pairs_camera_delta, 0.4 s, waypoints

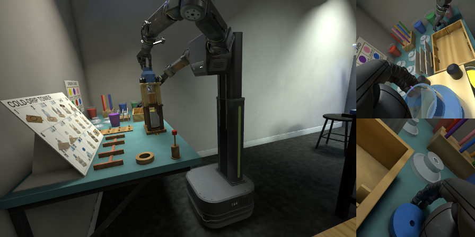R -366 -72 1576, 8 97 24, -98 12 -17, 68, tips 13 -1 105, 20 80 106, 5 80 105, -9 34 55, -18 32 50. L -177 -287 920, 9 96 25, 66 13 -74, 47, tips 12 -9 105, 20 -69 105, 5 -68 105, -8 -34 48, -18 -34 43. Base. Camera 1032, -7 -97 -24

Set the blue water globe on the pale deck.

R: position x=+0 y=+0 z=+0 rotation rx=+0.1 ry=+0.0 rz=+0.1 grip=-11 thumb thumb_x=+0 thumb_y=+6 thumb_z=+0 index index_x=+0 index_y=-6 index_z=+0 middle middle_x=+0 middle_y=-7 middle_z=+0 ring ring_x=+0 ring_y=+0 ring_z=+0 little little_x=+0 little_y=+0 little_z=+0 | L: position x=+0 y=+0 z=+1 grip=+2 thumb thumb_x=+0 thumb_y=+1 thumb_z=+0 index index_x=+0 index_y=-1 index_z=+0 middle middle_x=+0 middle_y=-1 middle_z=+0 ring ring_x=+0 ring_y=+1 ring_z=+0 little little_x=+0 little_y=+1 little_z=+0 | base forward=+0 left=+0 turn_left=+0.0
